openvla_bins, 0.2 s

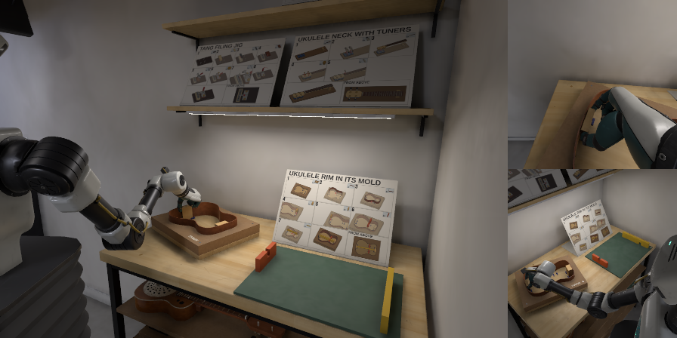R -297 170 1341, -29 78 56, 72 -20 66, 30, tips 14 15 124, 14 75 126, 6 45 62, -10 43 56, -22 41 50. Base. Camera 1414, 0 -98 -21

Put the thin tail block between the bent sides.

129 129 130 120 129 129 40 128 128 128 128 128 128 128 128 128 128 128 128 128 128 128 128 128 128
